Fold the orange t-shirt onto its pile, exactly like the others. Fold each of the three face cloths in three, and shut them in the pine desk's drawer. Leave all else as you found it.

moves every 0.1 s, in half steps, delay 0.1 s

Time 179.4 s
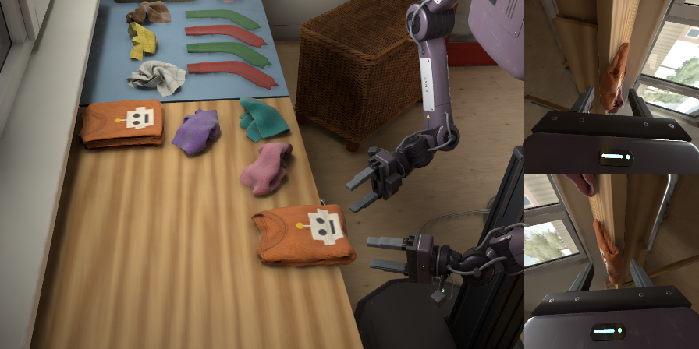C541 R560734501422522442525597503066e605652572 L565734460408522534476403496063e652650408

hold
hold
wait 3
R499500501
hold
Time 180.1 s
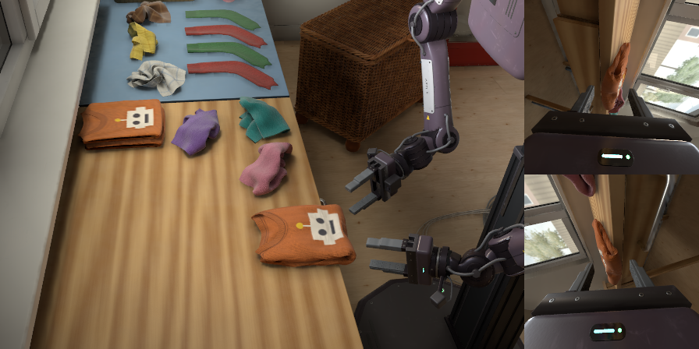C541 R559734501422522442524597504066e606653571 L565734460409522534476403497063e651650409

hold
hold
R485502487 L481504504
R471504475 L463506510500500503500
R466504472 L456504511
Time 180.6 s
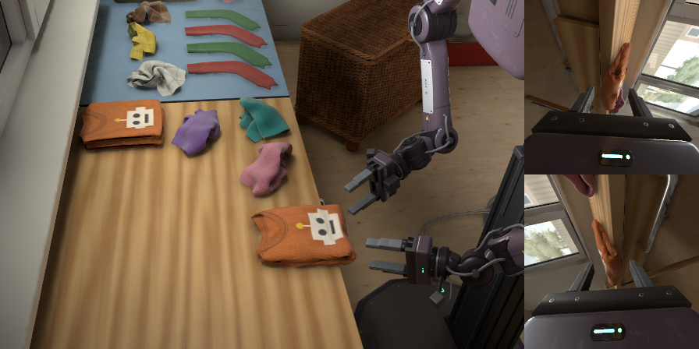C541 R557735499422522442524597503066e605653569 L563735460408521534476403497063e649651411

R468506475500498500500 L463506510
R472506476 L467504509
R475502479 L473504509
R482502484 L479504506
